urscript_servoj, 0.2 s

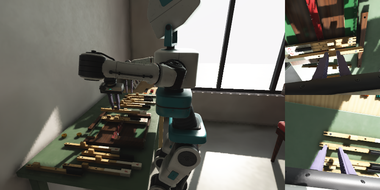R joints 73 73 -80 92 -95 84 -71, 444 -449 60, 0 0 -100, -100 -1 0, 36. L joints 104 34 -107 116 -81 61 -10, 388 41 126, 1 -28 -96, 100 2 1, 25. Torso joints 357. Base. Camera 48 871 525, 19 -92 -34, -98 -20 -1
servoj([1.2701, 1.2678, -1.3905, 1.6132, -1.6602, 1.4699, -1.2437]) # right
rq_move(183) # right
servoj([1.8105, 0.5911, -1.8637, 2.0210, -1.4135, 1.0606, -0.1772]) # left
rq_move(205) # left
set_torso([0.357])
set_base([0.000, 0.000, 0.0000])

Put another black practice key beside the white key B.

servoj([1.2708, 1.2674, -1.3904, 1.6125, -1.6607, 1.4713, -1.2442]) # right
servoj([1.8034, 0.6859, -1.8930, 2.0687, -1.4317, 1.0604, -0.2269]) # left
rq_move(225) # left
set_base([0.000, 0.000, -0.0001])
